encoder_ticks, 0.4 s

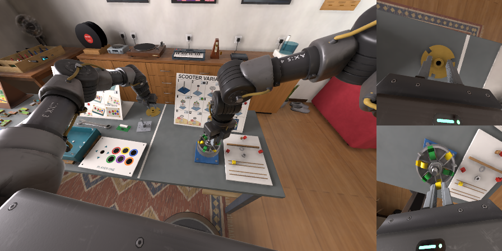R joints 114 4 -113 109 -63 16 -23, 447 -38 149, 0 -1 -100, 61 -79 1, 13. L joints 94 29 -124 56 -48 8 -50, 730 386 43, 34 3 -94, 8 -100 0, 36. Torso joints 695. Base. Camera 127 17 592, 65 13 -75, 19 -98 0
3346,2089,761,3292,1336,2232,1784,13,3121,2376,634,2688,1503,2142,1477,36,695,0,0,2048

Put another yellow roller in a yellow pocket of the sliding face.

3330,2084,756,3286,1343,2216,1780,0,3121,2377,633,2686,1504,2143,1476,36,695,0,0,2048
